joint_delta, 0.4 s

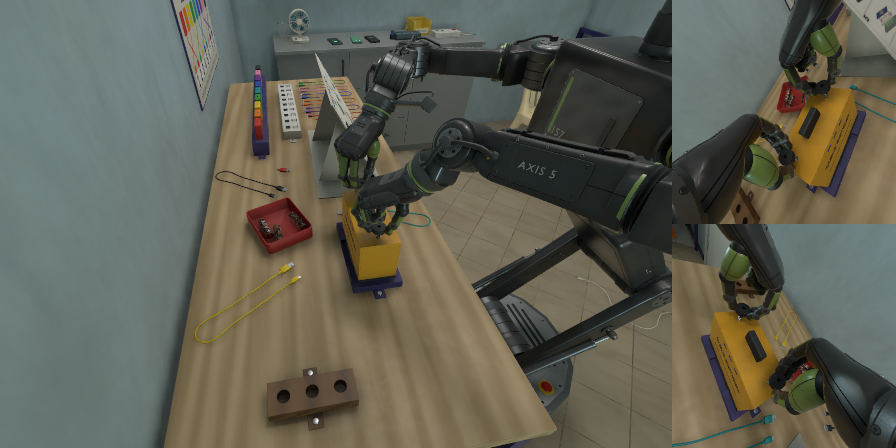R joints 84 39 -78 105 69 -67 33, 515 -75 154, -1 1 -100, 83 56 0, 20, tips 15 28 124, 24 63 126, 6 62 125, -10 42 60, -21 41 54. L joints 106 38 -106 106 76 -50 41, 512 72 154, 0 0 -100, -82 57 0, 18, tips 15 -31 124, 24 -64 125, 6 -65 125, -10 -43 56, -22 -42 51. Torso joints 368. Base. Camera 671 503 566, -13 -73 -67, -98 18 0

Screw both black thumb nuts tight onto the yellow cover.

R493497497502490503507485t501505499i499495498m500500500r500500500l500500500 L494495499505486501515485t501488497i499508498m500506498r500500500l500500500 B500500500
